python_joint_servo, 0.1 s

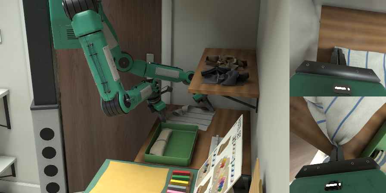R joints 16 11 -64 88 3 -69 45, 441 42 818, 35 13 -93, 35 -94 0, 2. L joints 25 -6 5 52 18 -44 -42, 726 139 817, 54 -30 -78, -49 -87 0, 4. Torso joints 882. Base. Camera 113 -1744 1629, 12 93 -35, 99 -13 -1
right.servo_j([0.271, 0.186, -1.122, 1.528, 0.056, -1.198, 0.783])
right.gripper.move(0.002)
left.servo_j([0.434, -0.110, 0.079, 0.899, 0.308, -0.770, -0.734])
left.gripper.move(0.004)
torso.move(0.882)
base.move(0.000, 0.000, 0.000)

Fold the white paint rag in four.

right.servo_j([0.272, 0.185, -1.122, 1.524, 0.058, -1.198, 0.782])
right.gripper.move(0.000)
left.servo_j([0.436, -0.110, 0.079, 0.894, 0.308, -0.768, -0.734])
left.gripper.move(0.007)
